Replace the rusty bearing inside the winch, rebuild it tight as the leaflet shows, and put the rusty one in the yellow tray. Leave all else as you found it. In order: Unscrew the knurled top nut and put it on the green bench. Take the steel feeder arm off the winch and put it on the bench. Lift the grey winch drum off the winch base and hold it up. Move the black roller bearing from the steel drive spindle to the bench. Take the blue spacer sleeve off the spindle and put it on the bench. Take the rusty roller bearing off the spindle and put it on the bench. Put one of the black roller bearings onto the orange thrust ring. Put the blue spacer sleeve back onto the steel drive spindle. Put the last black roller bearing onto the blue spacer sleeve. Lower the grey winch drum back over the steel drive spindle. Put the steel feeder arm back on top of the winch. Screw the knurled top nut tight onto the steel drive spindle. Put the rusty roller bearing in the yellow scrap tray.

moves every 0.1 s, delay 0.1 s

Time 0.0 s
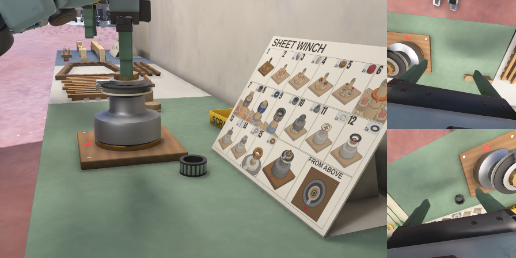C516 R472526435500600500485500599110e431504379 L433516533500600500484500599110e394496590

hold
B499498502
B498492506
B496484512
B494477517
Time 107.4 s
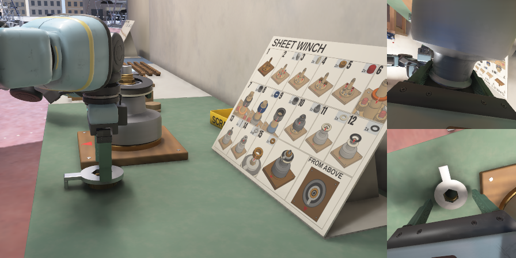C516 R461573430498600499471501596095e438513357 L466545479547518414588499548094e375554563

hold
R500502500
hold
hold
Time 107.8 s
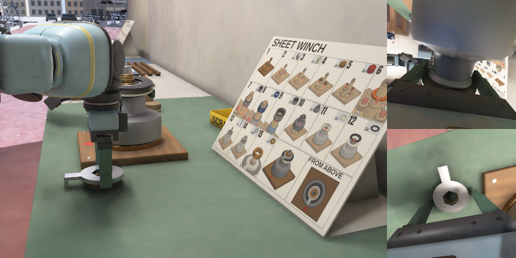C516 R461575430498600499471501596095e438514357 L466546479547518414588499548105e375554563

hold
hold
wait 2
L500501500502500502500
hold
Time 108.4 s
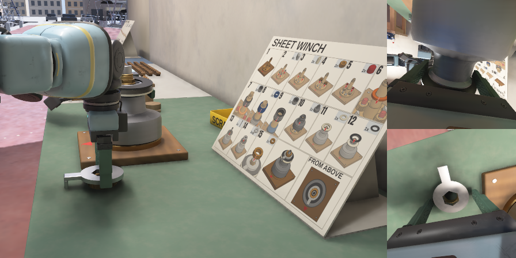C516 R461575430498600499471501596095e438514357 L466546479547518414588499548105e375554563

hold
L500501500501500500500
hold
hold
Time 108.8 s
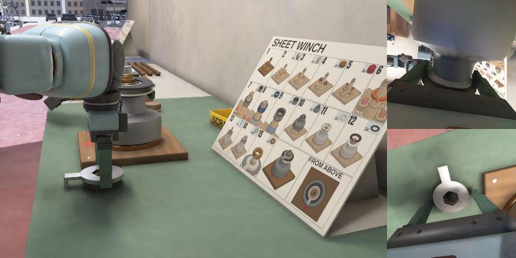C516 R461575429498600499471501596095e438514357 L466546479547521414588500548105e376552564

R500500500500500501460 L499511499
R500498500500500500460 L498521498
R500493500500500500460 L497520501
R500484500500500500460 L495510507
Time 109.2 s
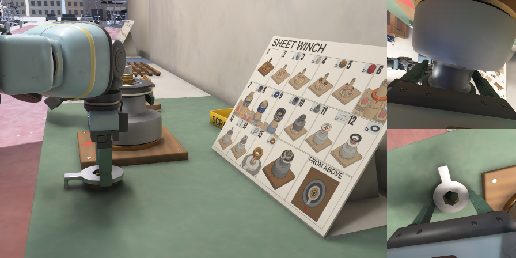C516 R461575429498600499471500596073e438514357 L466551478547521414588500548105e375555563

R500470500500500500490 L488501520
R500457500500500500490 L480497535e476495523
R500450501500500500490 L478493545502499502500
R500449501e498475503 L479493546504498503500e485492516
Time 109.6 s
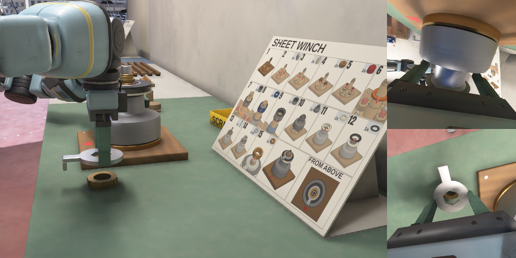C516 R461560429498600499472500596071e438507357 L460552489547522414588500548105e365554571

R500449504500500499500e499474507 L485498542507495506500e476480525
R501451509e500477511 L490505537510492509500
R501454518e503477522 L493505537512491510500
R502460527e504479529 L494507535513492510500
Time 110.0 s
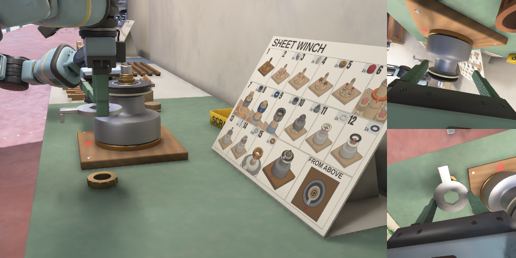C516 R461538432499600500472500596071e438496363 L454552507551537422583502556105e356544581

R503468537e505481538 L495506535513492510500
R504477543 L494506534513492510500
R504486548 L493505535513491510500
R504493550501500499500 L493510534512491510500
